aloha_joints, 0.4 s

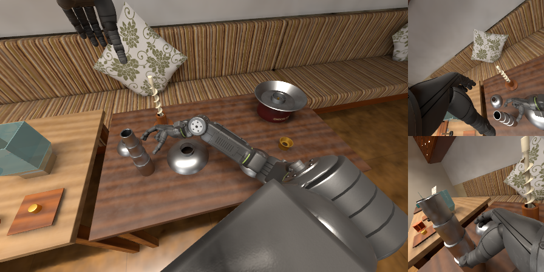R joints 14 30 -19 105 72 -49 33, 516 -86 137, -7 88 -47, 100 8 0, 69, tips 13 -2 105, 20 80 106, 5 80 105, -8 34 56, -17 33 50. L joints 151 -1 -116 82 -61 70 -108, 469 -93 484, 0 0 -100, -100 0 0, 81, tips 13 10 103, 18 -89 104, 3 -90 105, -11 -90 102, -24 -88 86. Torso joints 662. Camera 115 -46 608, 52 -37 -77, -58 -81 0
[2.636, -0.021, -2.022, 1.425, -1.058, 1.222, -1.886, 1.00, 0.013, 0.010, 0.103, 0.018, -0.089, 0.104, 0.003, -0.090, 0.105, -0.011, -0.090, 0.102, -0.024, -0.088, 0.086, 0.251, 0.528, -0.325, 1.835, 1.252, -0.852, 0.583, 0.86, 0.013, -0.002, 0.105, 0.020, 0.080, 0.106, 0.005, 0.080, 0.105, -0.008, 0.034, 0.056, -0.017, 0.033, 0.050, 0.662]

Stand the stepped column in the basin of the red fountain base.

[2.636, -0.020, -2.023, 1.426, -1.058, 1.222, -1.886, 1.00, 0.013, 0.010, 0.103, 0.018, -0.089, 0.104, 0.003, -0.090, 0.105, -0.011, -0.090, 0.102, -0.024, -0.088, 0.086, 0.243, 0.512, -0.334, 1.838, 1.236, -0.837, 0.586, 0.86, 0.013, -0.002, 0.105, 0.020, 0.081, 0.106, 0.005, 0.081, 0.105, -0.008, 0.034, 0.056, -0.017, 0.033, 0.050, 0.662]
